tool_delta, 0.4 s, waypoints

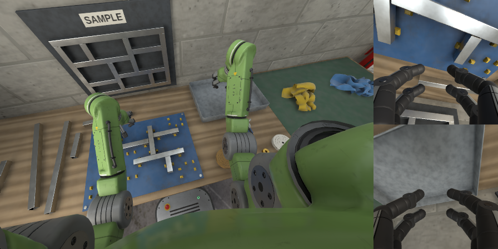R 183 492 550, 1 89 45, -100 0 2, 35, tips 18 -25 146, 18 26 146, -18 25 146, -18 -25 146. L -311 568 348, -20 93 32, -84 0 -54, 34, tips 18 25 147, 18 -25 146, -18 -26 146, -18 25 147. Base. Camera 669, 0 85 52, 100 0 0

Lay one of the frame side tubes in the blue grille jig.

R500500500500500500499t500500500i500499500m500500500r500500500 L426621537496499492501i500500500m500501500r500500500 B500500500
